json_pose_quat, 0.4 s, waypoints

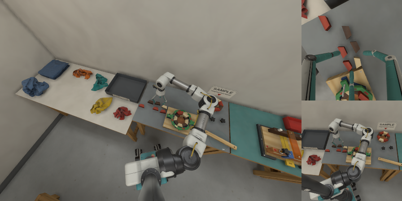R 550 -204 122, -2 1 -100, 12 -99 -1, 84, tips 0 -49 199, 42 24 199, -41 24 199. Base. Camera 54 -22 1044, 49 -9 -87, -19 -98 0
{"arm": {"position": [0.550, -0.204, 0.122], "rotation": [0.004, -0.998, -0.063, 0.008], "gripper": 0.084, "thumb": [0.000, -0.049, 0.199], "index": [0.042, 0.024, 0.199], "middle": [-0.041, 0.024, 0.199]}, "base": [0.000, 0.000, 0.000]}

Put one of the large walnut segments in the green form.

{"arm": {"position": [0.606, -0.125, 0.059], "rotation": [0.001, -1.000, 0.024, -0.002], "thumb": [0.000, -0.048, 0.199], "index": [0.041, 0.024, 0.199], "middle": [-0.042, 0.024, 0.199]}}
